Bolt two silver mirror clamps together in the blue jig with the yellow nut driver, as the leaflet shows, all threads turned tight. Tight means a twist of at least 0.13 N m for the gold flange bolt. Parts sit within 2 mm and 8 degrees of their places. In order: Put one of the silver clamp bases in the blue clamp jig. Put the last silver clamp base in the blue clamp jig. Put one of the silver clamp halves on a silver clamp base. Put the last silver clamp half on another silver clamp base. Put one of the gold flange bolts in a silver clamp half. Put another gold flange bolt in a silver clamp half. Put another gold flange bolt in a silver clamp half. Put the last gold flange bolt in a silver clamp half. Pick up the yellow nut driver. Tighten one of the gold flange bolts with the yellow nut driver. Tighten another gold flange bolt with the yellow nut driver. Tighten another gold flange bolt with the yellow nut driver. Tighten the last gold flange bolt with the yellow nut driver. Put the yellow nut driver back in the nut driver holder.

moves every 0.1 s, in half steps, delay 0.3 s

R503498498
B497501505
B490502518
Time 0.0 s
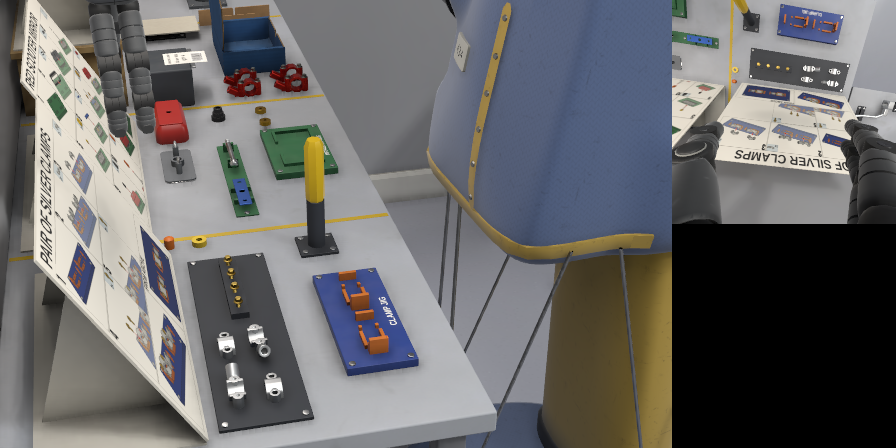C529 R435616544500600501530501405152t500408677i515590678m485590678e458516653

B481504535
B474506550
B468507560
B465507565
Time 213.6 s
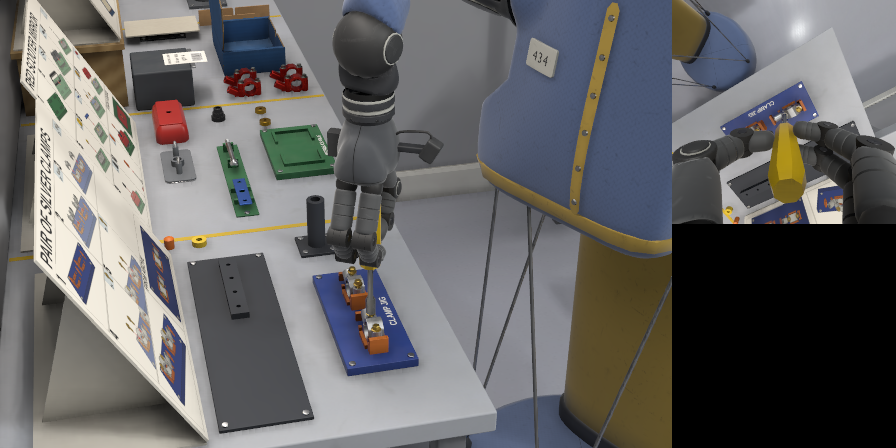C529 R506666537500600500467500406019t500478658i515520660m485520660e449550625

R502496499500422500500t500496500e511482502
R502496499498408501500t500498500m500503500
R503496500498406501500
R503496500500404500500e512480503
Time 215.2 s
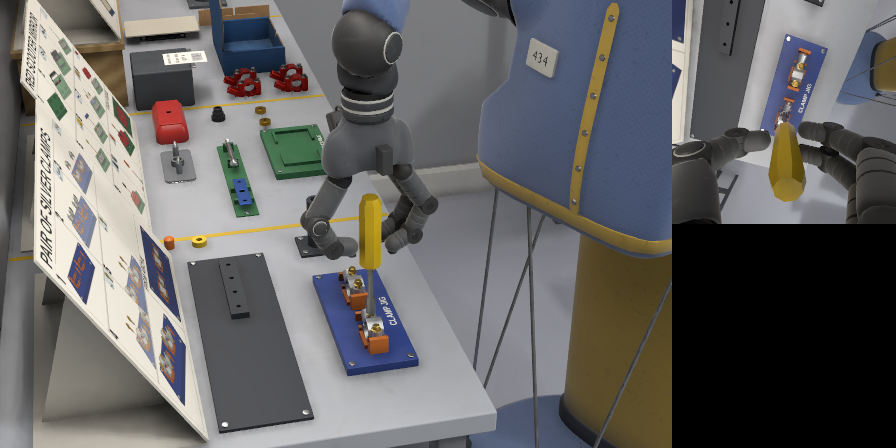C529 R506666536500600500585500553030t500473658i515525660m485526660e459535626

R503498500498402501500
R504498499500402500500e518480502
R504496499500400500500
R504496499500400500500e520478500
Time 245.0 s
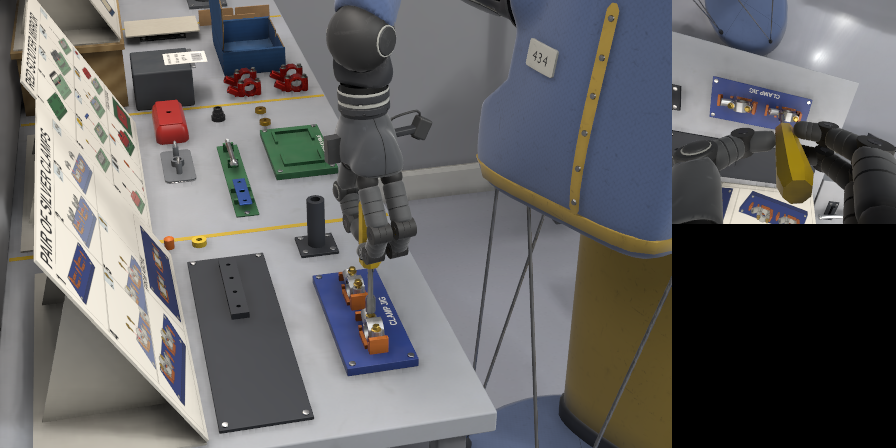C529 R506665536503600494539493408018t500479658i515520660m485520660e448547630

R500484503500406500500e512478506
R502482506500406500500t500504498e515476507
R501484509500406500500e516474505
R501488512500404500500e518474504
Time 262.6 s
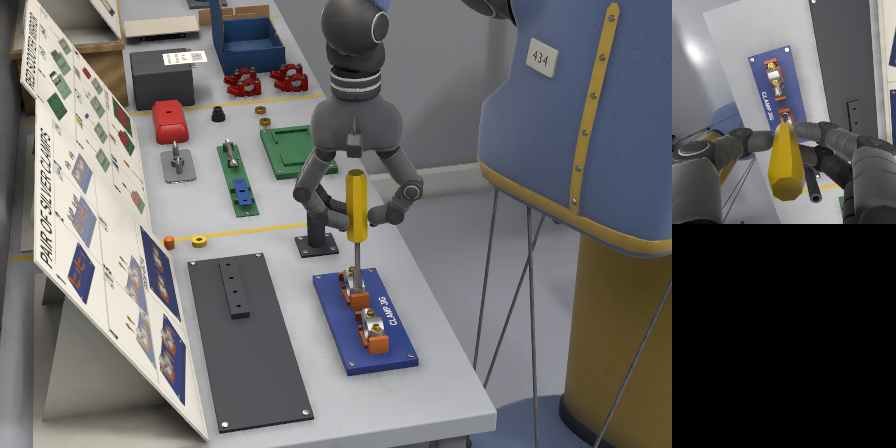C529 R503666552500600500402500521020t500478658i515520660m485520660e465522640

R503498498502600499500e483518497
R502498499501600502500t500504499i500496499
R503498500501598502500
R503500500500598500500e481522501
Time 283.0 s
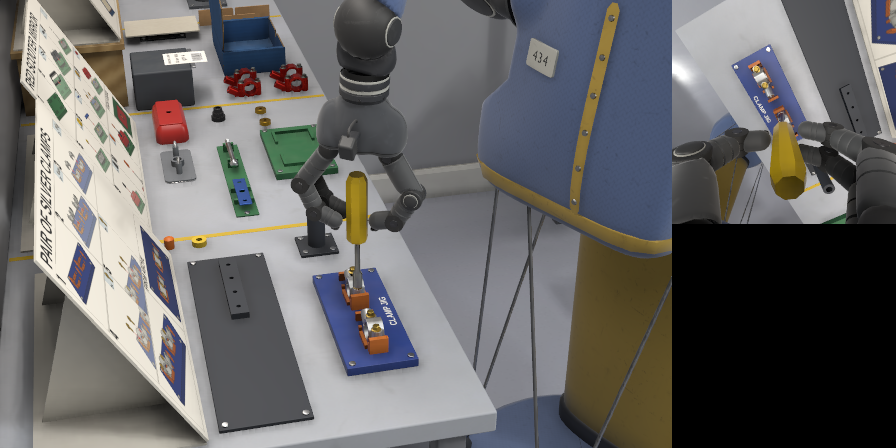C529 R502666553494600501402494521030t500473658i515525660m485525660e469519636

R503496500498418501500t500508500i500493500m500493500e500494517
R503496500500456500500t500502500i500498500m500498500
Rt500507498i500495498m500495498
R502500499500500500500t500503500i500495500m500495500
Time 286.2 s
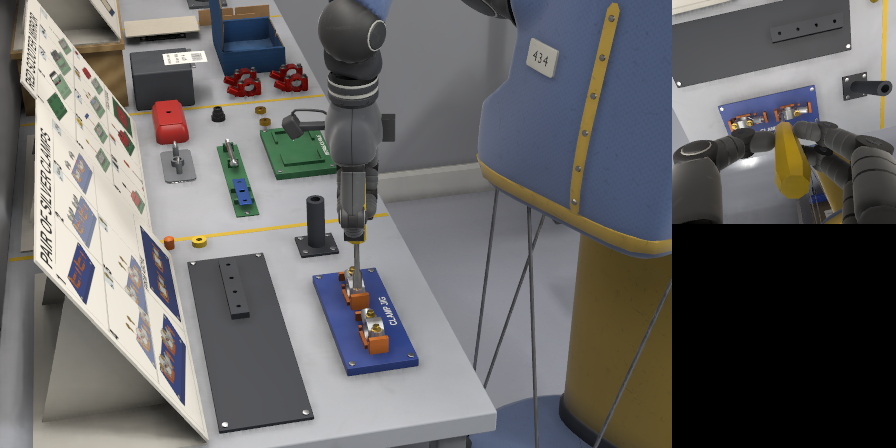C529 R502666553502600506523494597017t500480657i515519660m485519660e458530638

R501502502500600500500
R504502502500598500500e473528517
R503502500502596499500
R503502500503596500500e478524514
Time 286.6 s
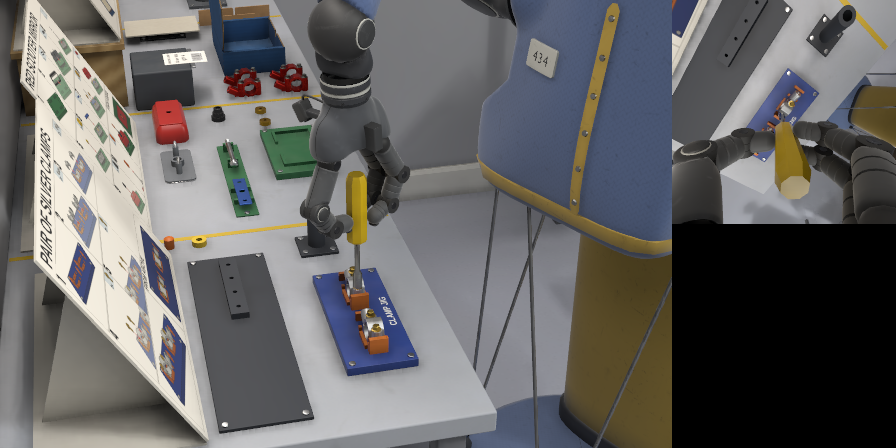C529 R502666553505600504576494565017t500480657i515519660m485519660e453535640

R503502500501596502500
R504502502500594500500e482522513
R504502502500594500500
R504502502500596500500e487518507
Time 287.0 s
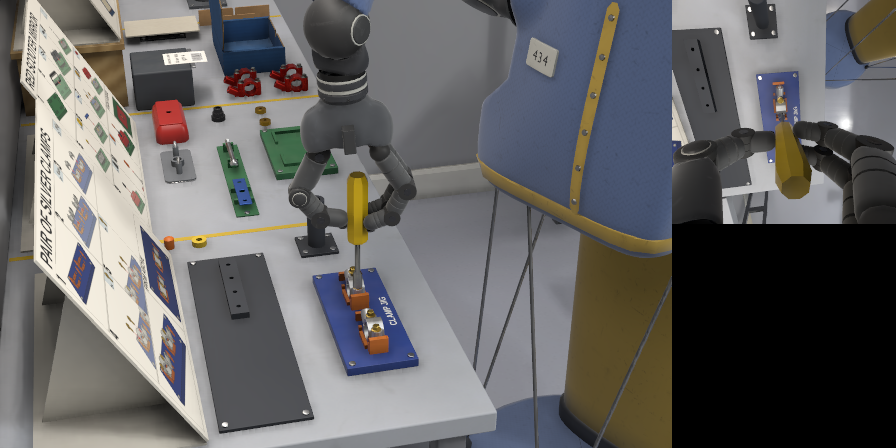C529 R502666553506600500599494490017t500480657i515520660m485519660e448541644

R504502502502596499500
R504502499502596499500e492516499
R504502499503596500500
R504502499501586502500e497508492
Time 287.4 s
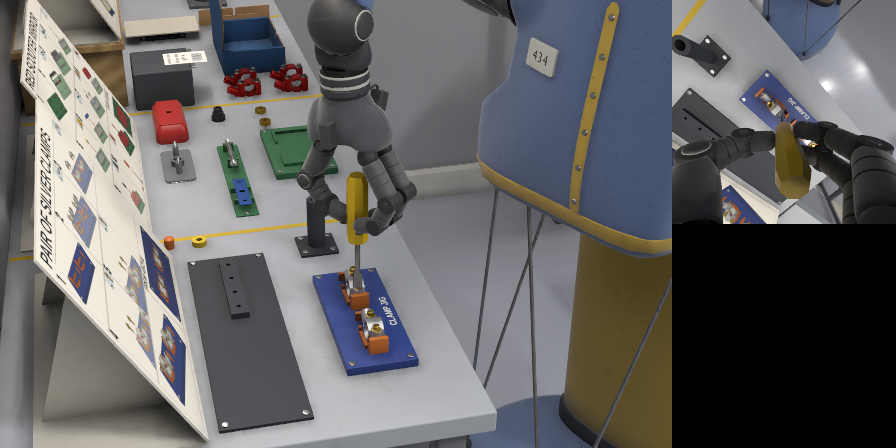C529 R502666553505600495570493429017t500480657i515519660m485520660e445544646

R503502500500554500500
hold
hold
hold
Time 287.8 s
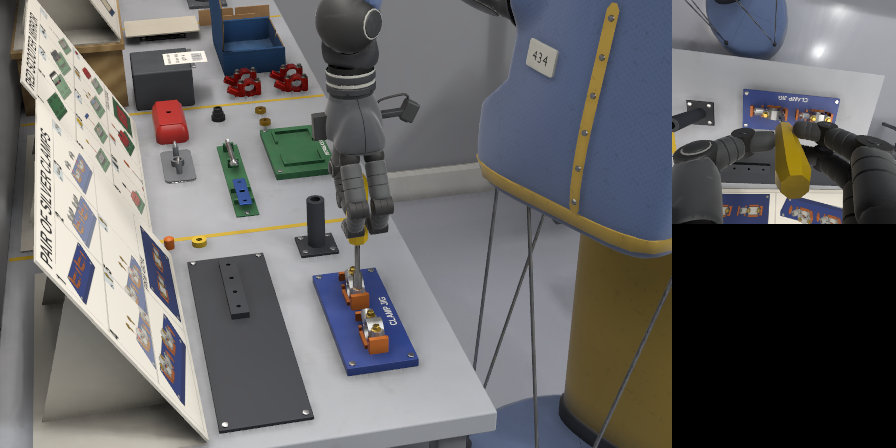C529 R502666553502600494520494402017t500480657i515519660m485520660e445545645

hold
hold
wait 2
R503502500501494502500
R503502500501488502500t500512494i500489494m500488494
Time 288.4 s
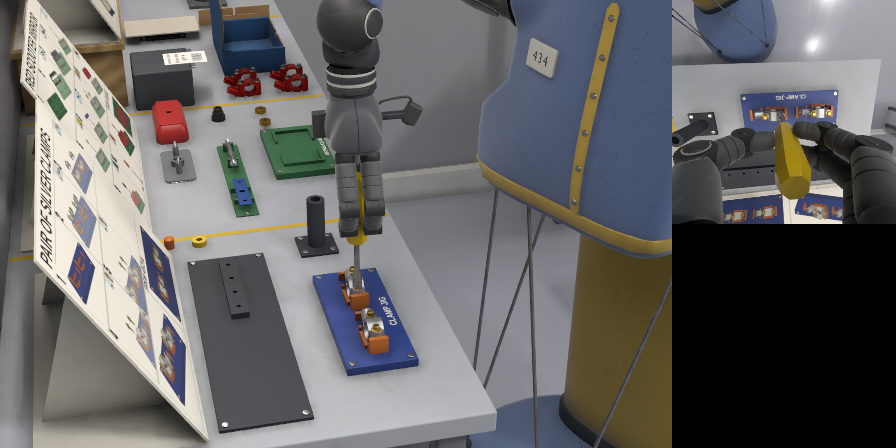C529 R502666553501600493512493401017t500480658i515519660m485520660e444545645

Rt500504498i500496498m500496498
R503502500500498500500t500499500i500501500m500501500
Rt500498500i500502500m500502500
Rt500497500i500503500m500503500
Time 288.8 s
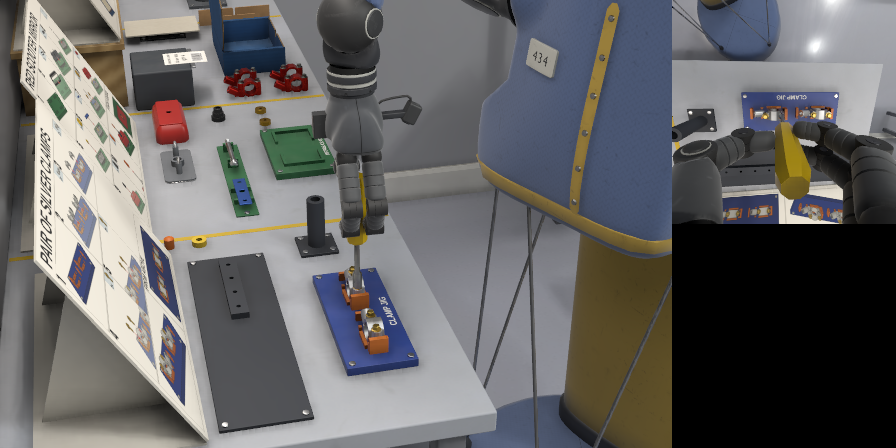C529 R502666553501600493517493402017t500480658i515519660m485520660e444545645

hold
Rt500498500m500502500
Ri500501500
R503498500501498502500
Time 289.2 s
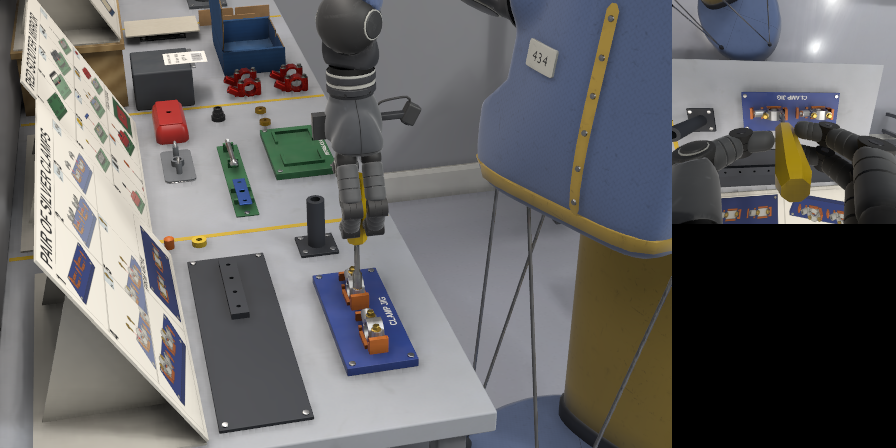C529 R502667553502600493518493402022t500477657i515521660m485522660e444545645

R504498499501490502500t500500501
R503498498500484500500t500504501i500496500m500496500
R502498499500488500500t500505501m500495500
Rt500501500i500499500m500499500
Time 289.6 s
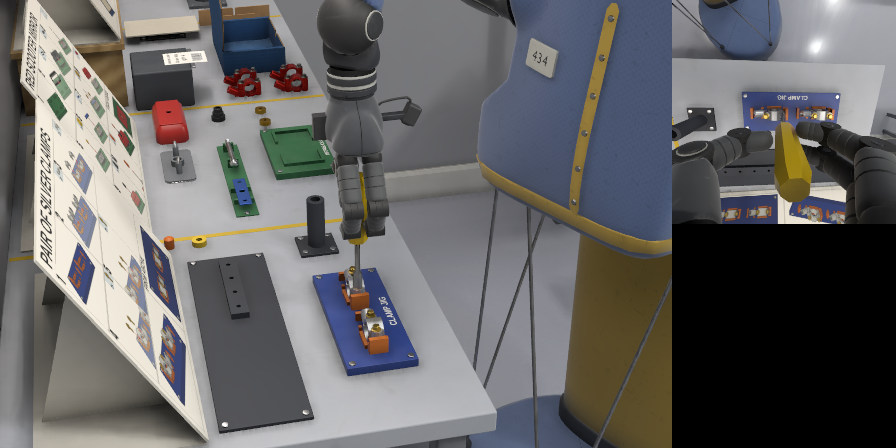C529 R502667553501600494521494402025t500476658i515523660m485523660e445545644

Rt500500499m500500499
Rt500502498i500499499m500499499
Rt500504498i500497499m500497499
Rm500497499
R504498499500494500500t500504499i500496499m500496499
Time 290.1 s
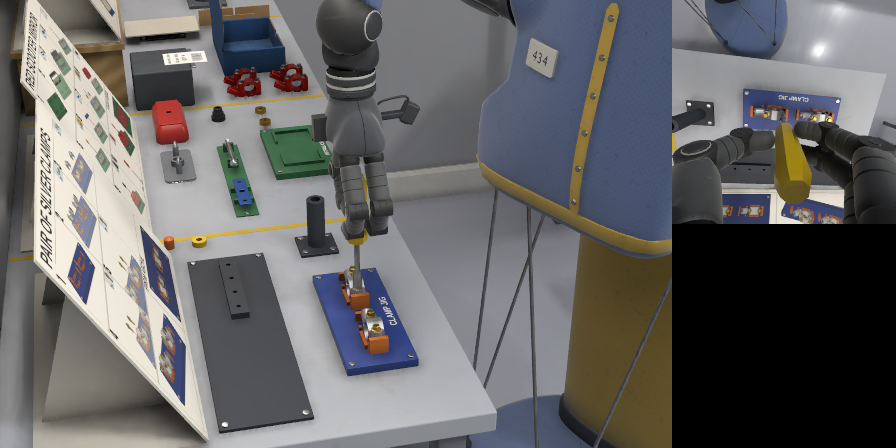C529 R502667553502600494526494404020t500478658i515521660m485521660e445545645

R504496499500488500500
R503494500500490500500
R502490499
R502484499t500504498e504490509
R503480500500494500500
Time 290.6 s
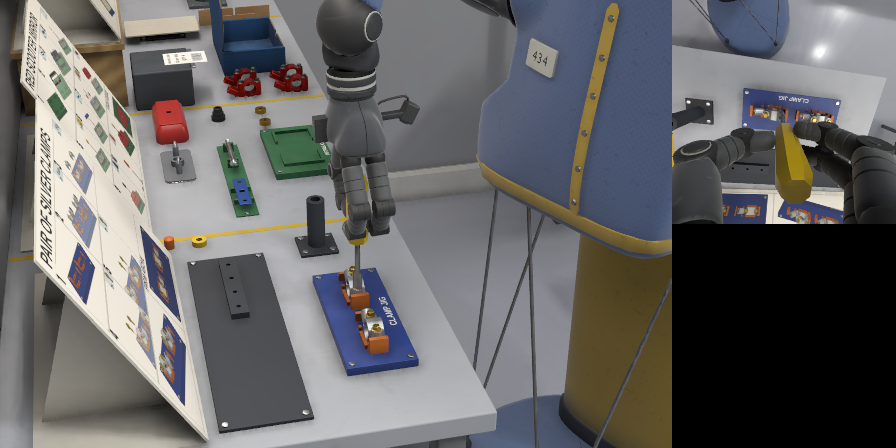C529 R502667553502600494531494405018t500479658i515520660m485520660e444545645

R503482500500462500500
R502486499500428500500e501494509
R502488499500412500500e506486508
R502484499498408501500e509484506
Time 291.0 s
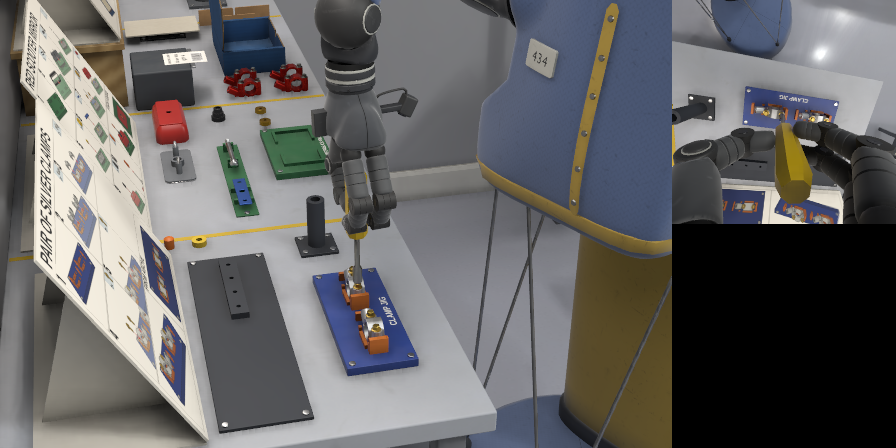C529 R502664553502600494533494406018t500479658i515520660m485520660e446543646

R501482502498406501500e510482507
R501484504500404500500e512482503
R502486506500404500500e514480499
R502490506500406500500e516480498
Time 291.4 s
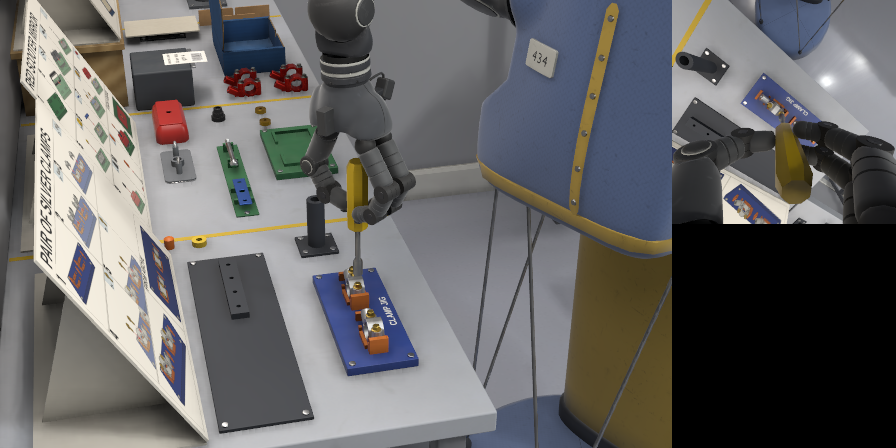C529 R502661553505600497585494448018t500479658i515520660m485520660e448539648

R500496507498406501500e516480495
R500498507498406501500
R501496509500406500500
R501498509500406500500e521478492
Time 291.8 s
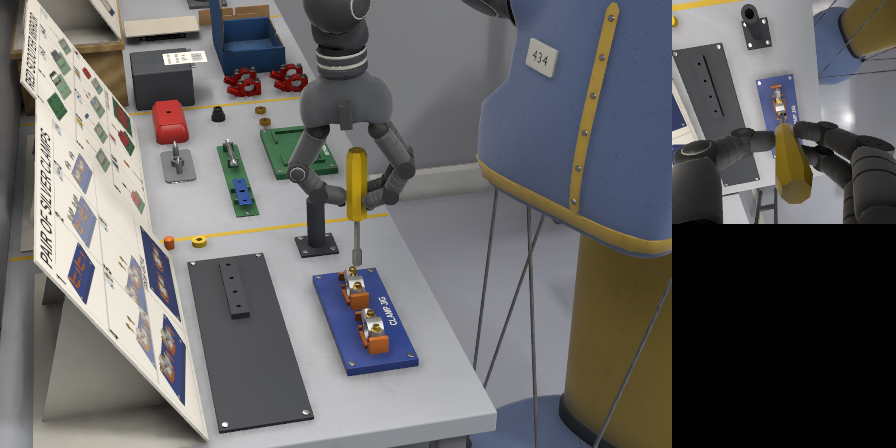C529 R502659555507600501598493517018t500479658i515520660m485520660e452534647

R501498509498404501500e525472494
R503496510498402501500e525474494
R503496510500400503500e524476495
R501496509500400503500e523476498
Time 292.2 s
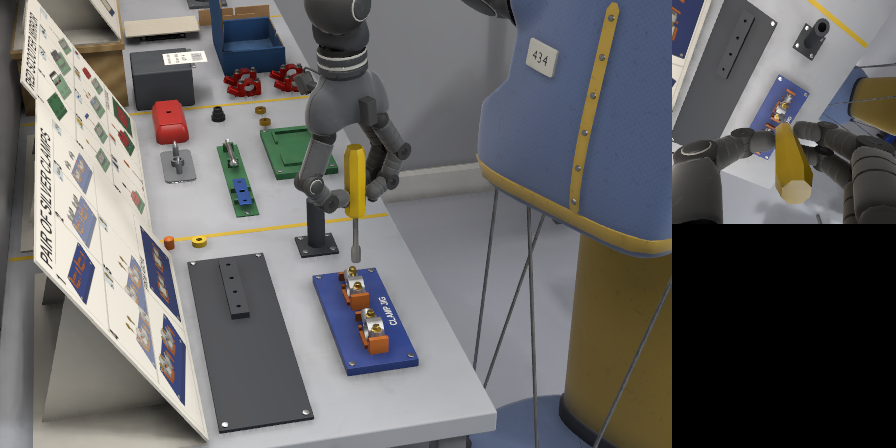C529 R501660557504600505564493577018t500479658i515520660m485520660e456529646

R501498509500402500500e522478499
R503498508500402500500e520478503
R503498508500402500500e518480504
R504496505498400501500e516482505
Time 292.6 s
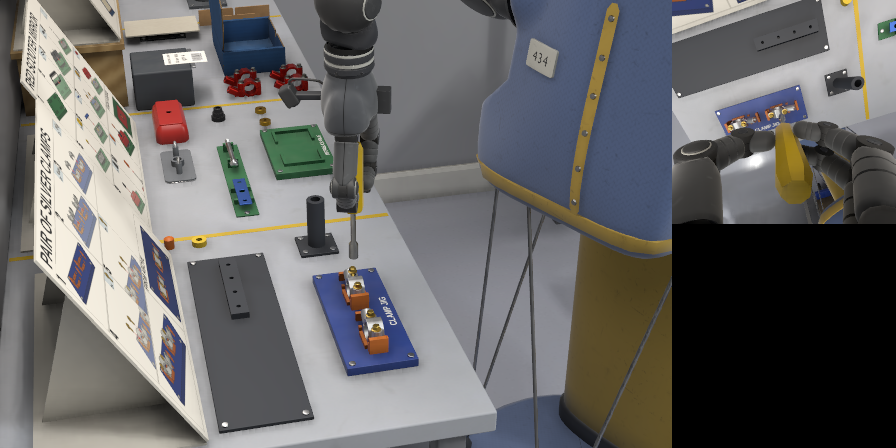C529 R501659559499600506495494600018t500479658i515520660m485520660e462523645

R504496502498400501500
R505498504500402500500e511486509
R502498503500402500500
R503496500498420501500
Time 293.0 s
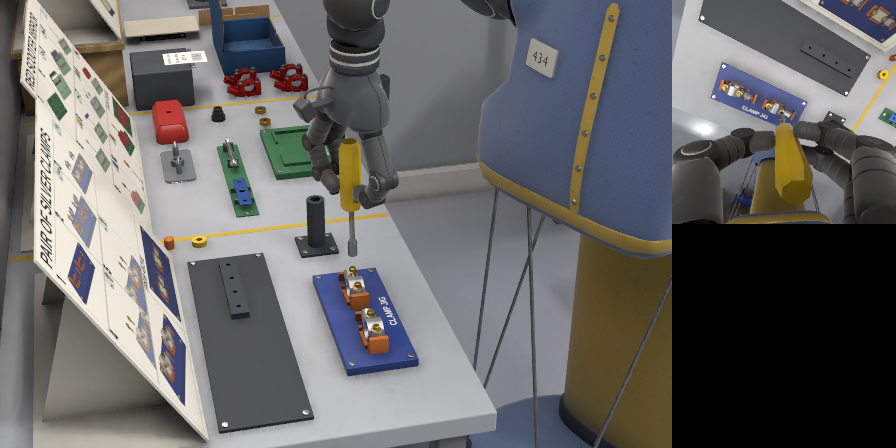C529 R501659560495600504429494570018t500479658i515520660m485520660e466519646

R503496500500458500500e503496508
hold
R503498498500500500500
hold
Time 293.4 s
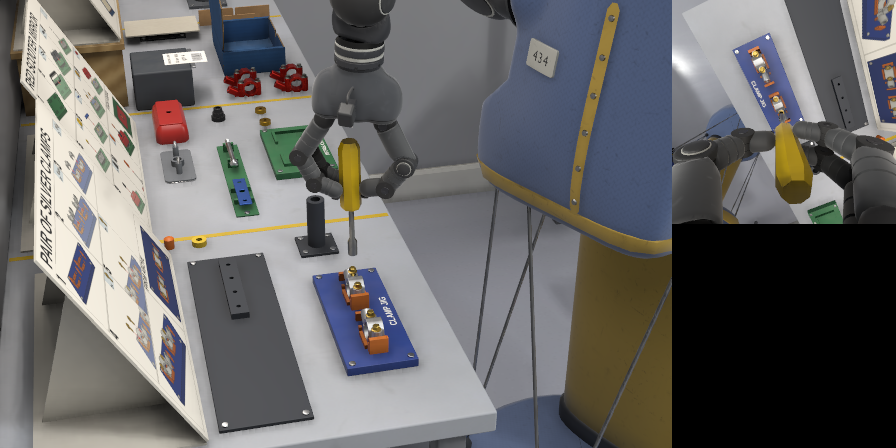C529 R501659560494600501402494518018t500479658i515520660m485520660e468517647

R503498500
hold
hold
hold
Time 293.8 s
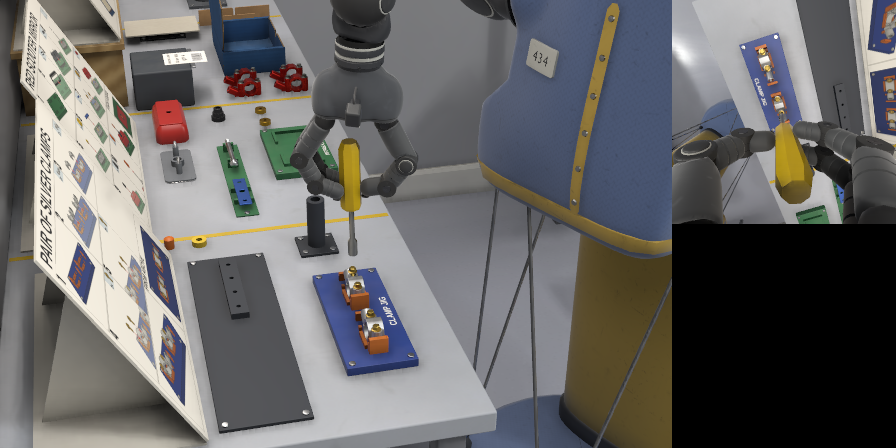C529 R501659560494600501401494513018t500479658i515520660m485520660e468516648

R503512500500502503500
R504524499500506503500
R504524499500506503500t500504499i500496498m500496498
R503516500
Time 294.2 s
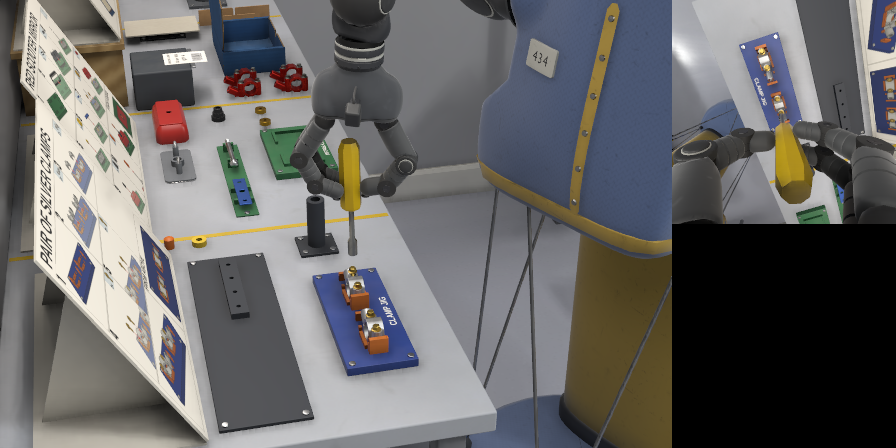C529 R501660560494600501401494513018t500479658i515520660m485520660e468516648

R503512500
R503512500500506500500
R502510499500540500500e492512486
R500508497502578499500e490516483
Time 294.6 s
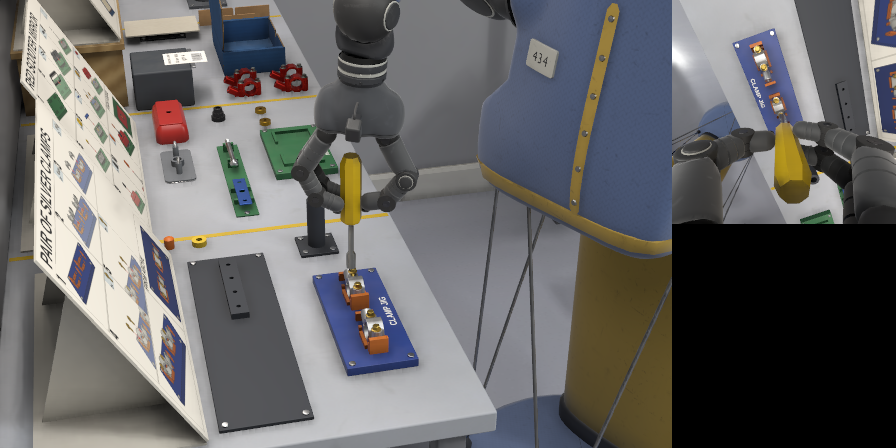C529 R501665560492600500402492516018t500479658i515519659m485520659e467519644

R502506496502598499500e484520485
R502504499500602500500
R502500499500604500500e476526498
R502500499502604499500
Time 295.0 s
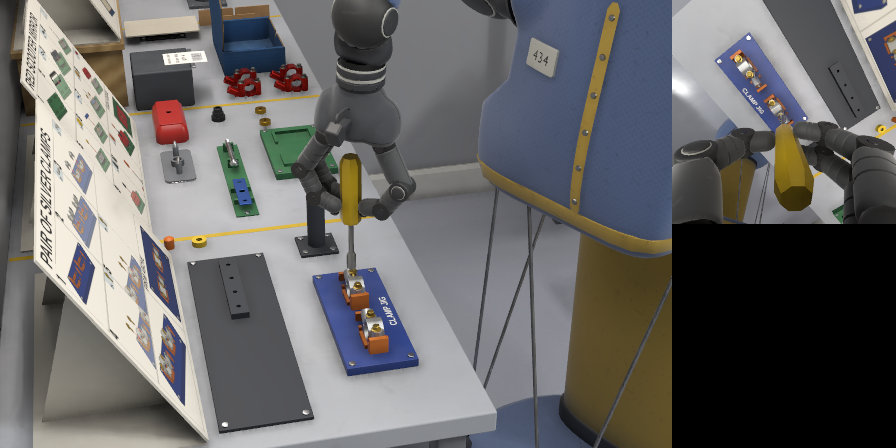C529 R501666560494600504420492560018t500480658i515520659m485520659e465521641

R500500497502604499500e472528503
R499500498503602500500
R500500500501600502500e469530512
R500500500500598500500
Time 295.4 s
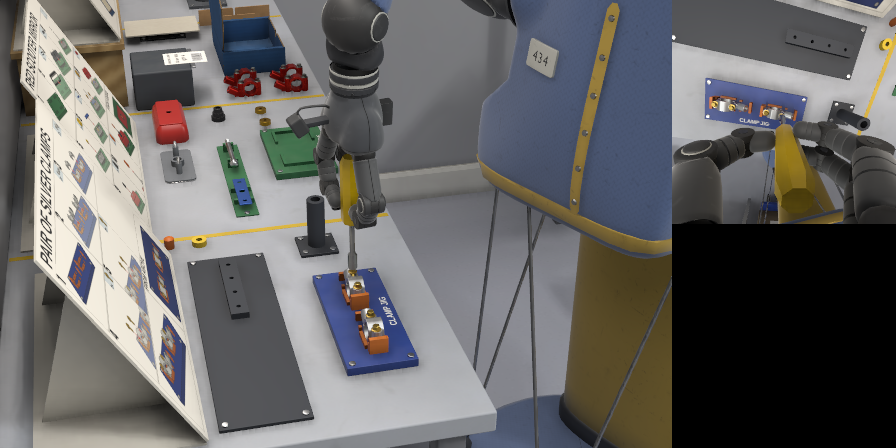C529 R501666560499600507484493598018t500480658i515520659m485520659e460526642

R500500500502598499500e466532522
R498498501502598499500
R501496502500598500500e472528526
R502498503500598500500
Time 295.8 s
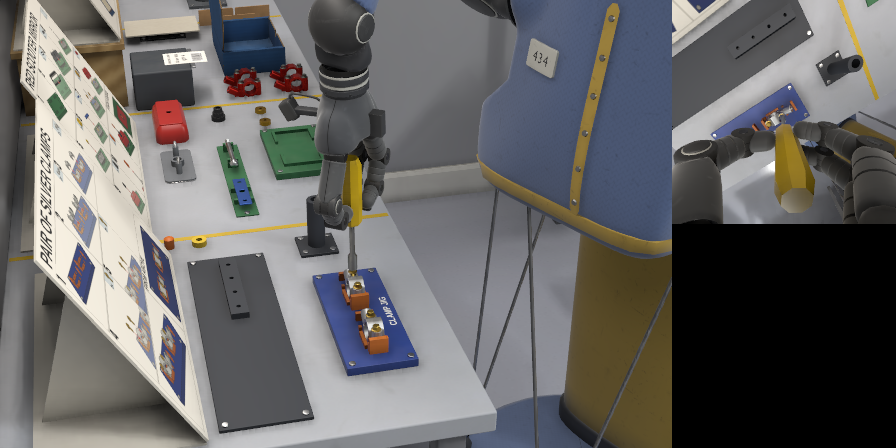C529 R500667560504600507555492583018t500479658i515520660m485520659e454532645

R502498503502596499500e474526526
R501498502502596499500
R503498500502594499500e479524522
R504498502500594500500
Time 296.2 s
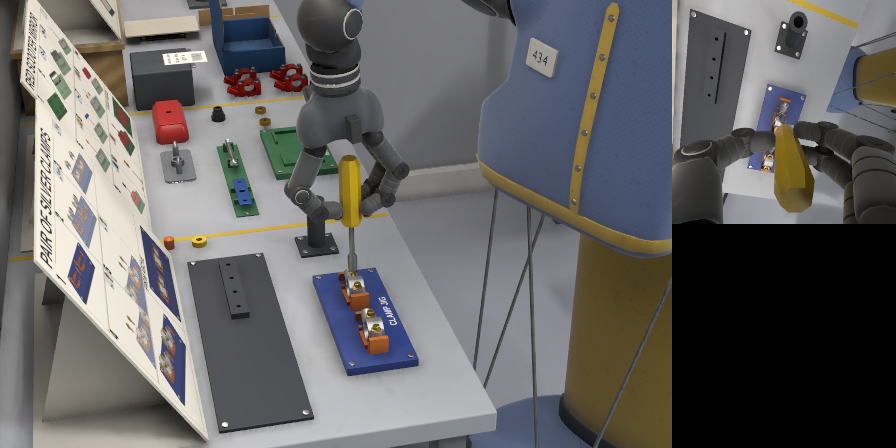C529 R500666561508600502596492526018t500479658i515520660m485520660e448538650

R504498502500594500500e485518521
R504498502502594499500
R504498502502592499500
R504498502500590500500e493510507
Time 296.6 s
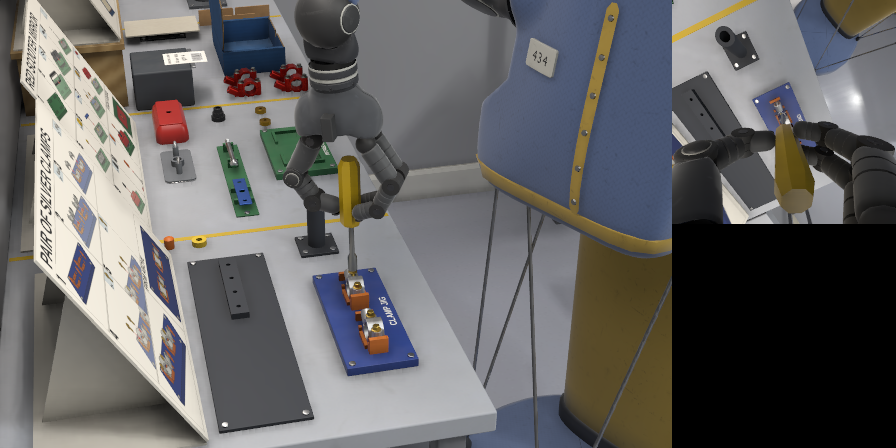C529 R500667561508600497593492465018t500479658i515520660m485520660e445541653

R506498501501590502500
R507498500501590502500e498504497
R506498501500590500500
R506498501500592500500e501502494
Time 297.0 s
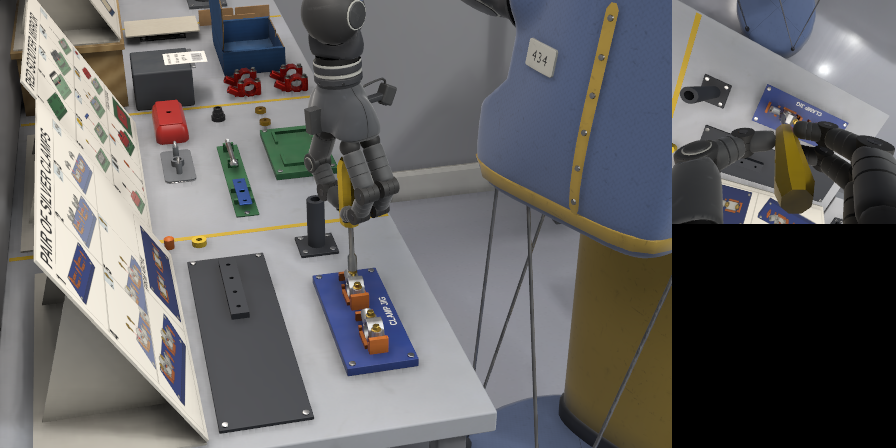C529 R500666561504600493543492410018t500479658i515520660m485520660e443543655

R504498499500586500500
R504498499500552500500
R503498500500518500500
R503498500
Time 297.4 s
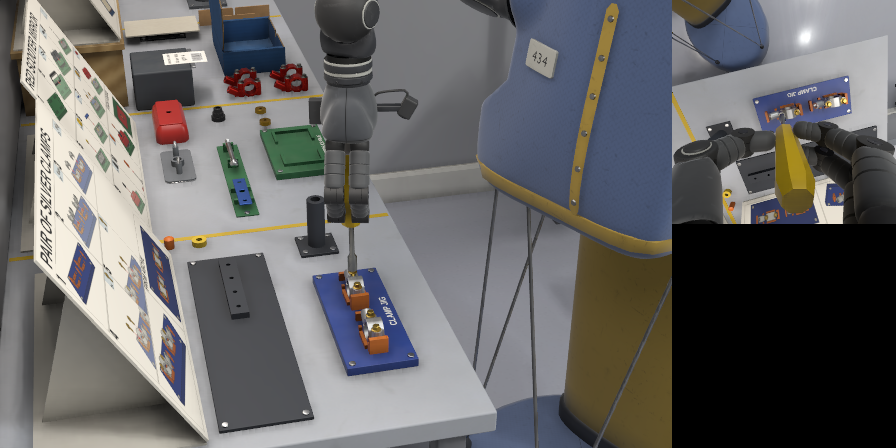C529 R500666561499600492478492403018t500479658i515520660m485520660e444543653

hold
hold
R504490499
R503484500
R502480499e506488508
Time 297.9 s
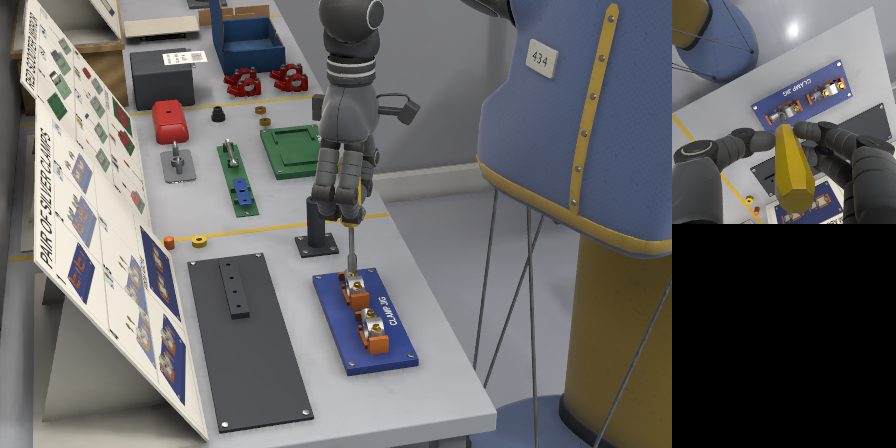C529 R501667561498600492470492405018t500479658i515520660m485520660e444544653

R502482499500494500500
R502486499500464500500
R500492500500430500500e496504518
R500492500500414500500e497502517
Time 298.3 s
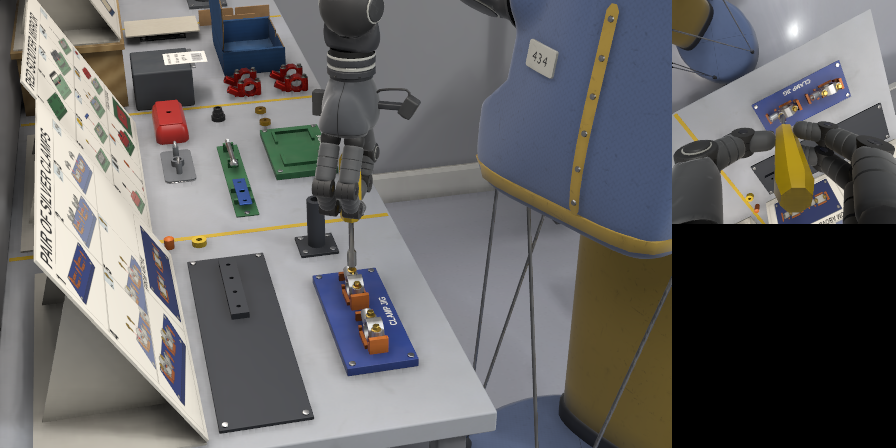C529 R500664561498600492471492405018t500479658i515520660m485520660e445541654

R500492500500412500500e498500514
R500492497500410500500e498500511
R500492497498408501500e500498507
R500492497498408501500e504496502
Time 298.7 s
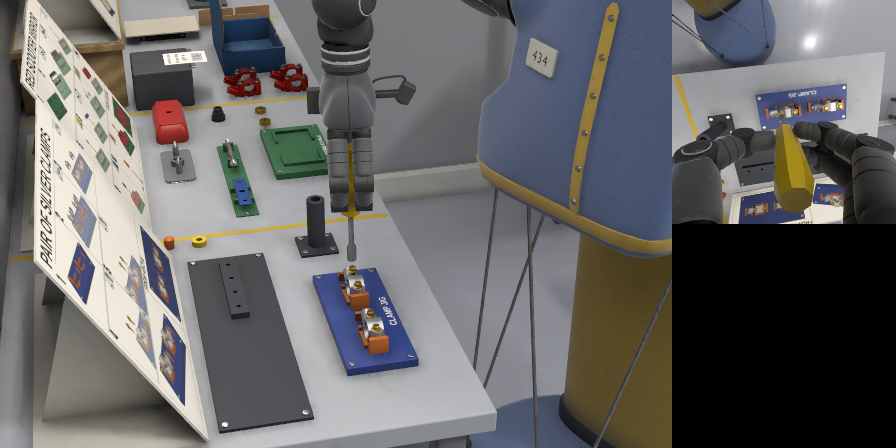C529 R500662561502600492521492403018t500479658i515520660m485520660e445541657

R500492497500406500500e505492496
R502496496500406500500e507492490
R502498496498408501500
R503498498498408501500e514486485
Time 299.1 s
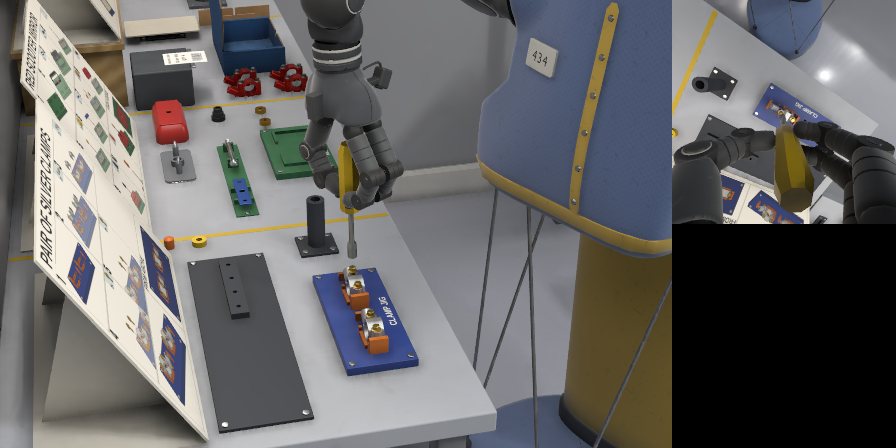C529 R500661561507600495578492438018t500479658i515520660m485520660e446539657

R503498498498406501500
R505496496498406501500e519480479
R503496498500406500500
R505496496500404503500e524476475
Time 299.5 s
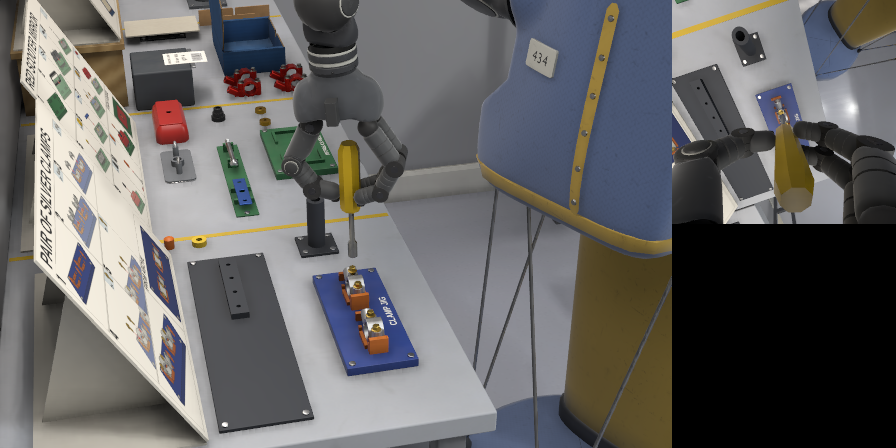C529 R500661561508600500600492503018t500479658i515520660m485520660e449536653

R505500496498404501500e527474476
R506498498498404501500
R504496499498402501500
R506498501500402500500e528474484
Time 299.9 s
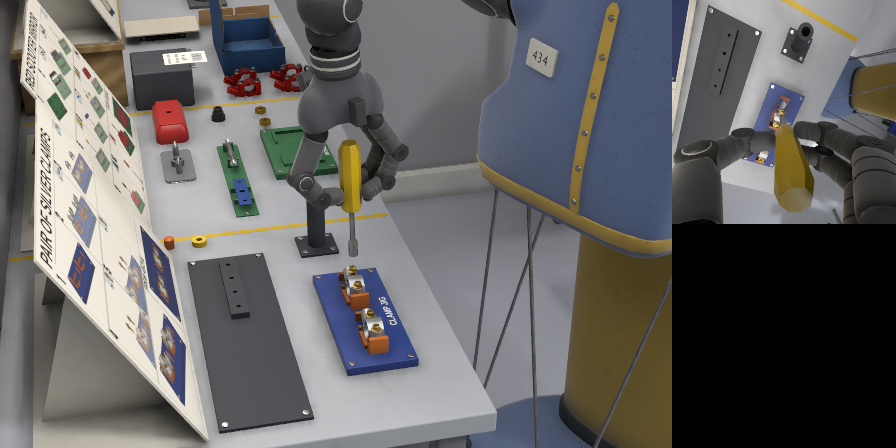C529 R500661560505600505574493567018t500479658i515520660m485520660e454530648

R506498501500402500500
R506496501498402501500
R506496501498400501500e525476494
R506496501498398501500
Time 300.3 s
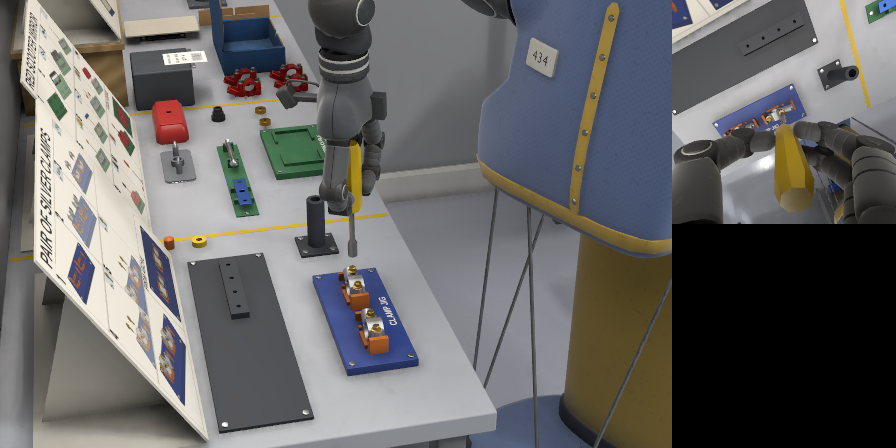C529 R501661560501600508510492599018t500479658i515520660m485520660e461525645

R506496501498398501500e522480499
R504498502498398501500
R504498502500400500500e514486509
R504498502500402500500t500504498m500497499
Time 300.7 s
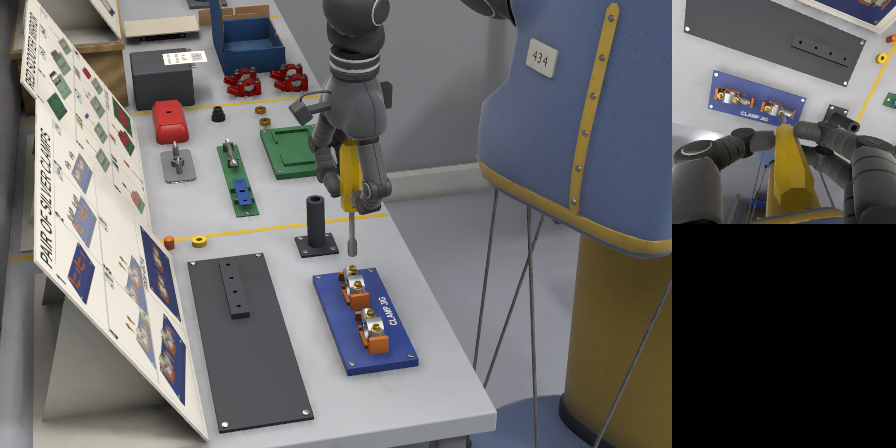C529 R501661560495600506439493579018t500479658i515520660m485520660e466519644

R503496500498402501500e507488517
R501496502498404501500
R502498503500436500500
R503498500500474500500
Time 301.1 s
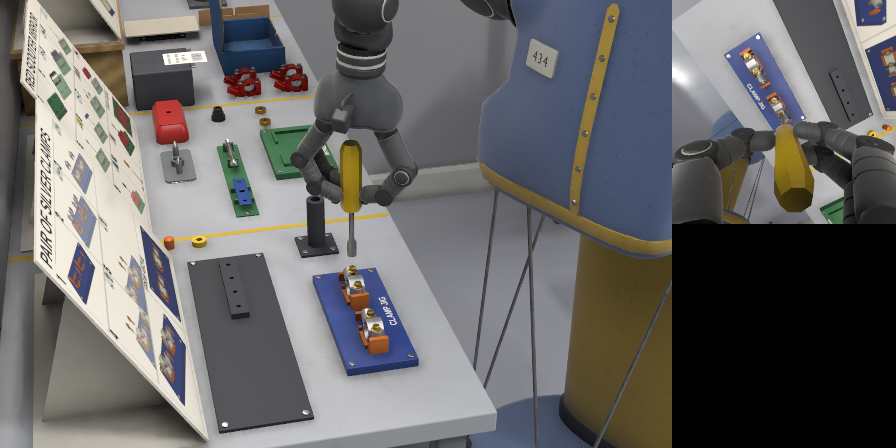C529 R501661560493600502404493526018t500479658i515520660m485520660e469517645

hold
hold
hold
R501508502500488500500
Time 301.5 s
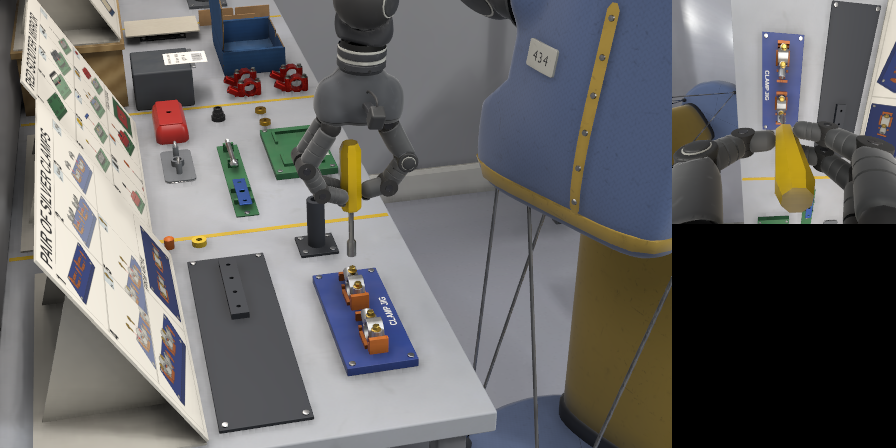C529 R501661561493600498403492479018t500480658i515520660m485520660e469516648

R501520502499478498500e488512497
R503522500499482498500e488512494
R503516500e493510493
R503514500e491512491
